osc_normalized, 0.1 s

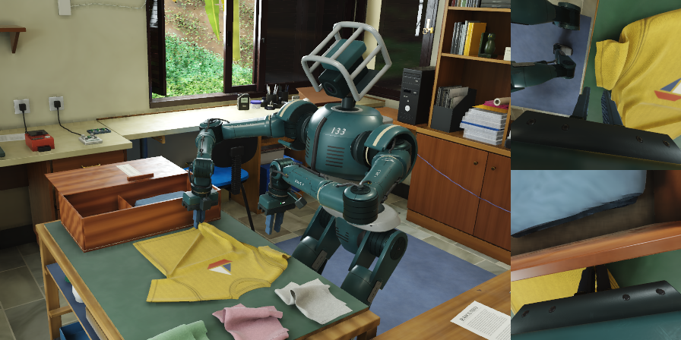R 461 -218 36, 1 -13 -99, -100 1 -1, 5. L 335 26 86, 0 -15 -99, 100 0 0, 22. Base. Camera 1235 1148 764, -56 -76 -32, -81 58 3

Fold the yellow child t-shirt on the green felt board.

[0.000, 0.000, 0.000, 0.000, 0.000, 0.000, 1.00, 0.006, -0.104, 0.000, 0.000, 0.000, 0.000, 0.60, 0.000, 0.000, 0.000]
